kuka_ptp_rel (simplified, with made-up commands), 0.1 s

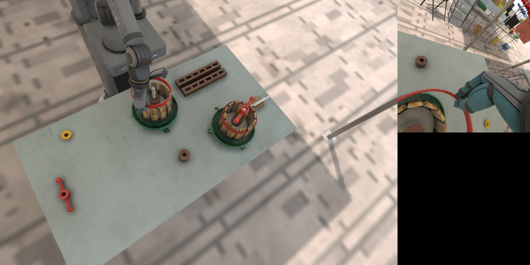R joints 22 8 14 114 -23 43 53, 455 -83 1015, -17 18 -97, 67 -70 -25, 0, tips 13 30 105, 20 43 105, 6 44 105. Torso joints 579. Base. Camera 856 -231 1775, -25 32 -92, 56 82 13

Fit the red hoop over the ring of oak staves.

PTP_REL {A1 -0.46, A2 1.57, A3 -0.39, A4 0.48, A5 -1.18, A6 -1.52, A7 1.37}
GRIP(0.1)
